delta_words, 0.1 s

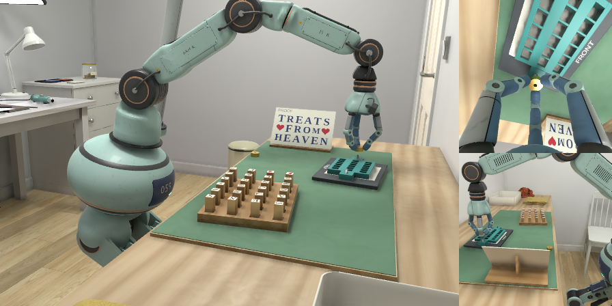R 370 271 1208, 0 100 0, -87 0 50, 20, tips 0 -18 146, 16 8 146, -16 9 146. Base. Camera 345, 1 24 97, 100 -3 0

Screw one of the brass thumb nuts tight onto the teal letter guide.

R down 11 close 15t500507497i491494495m509495495
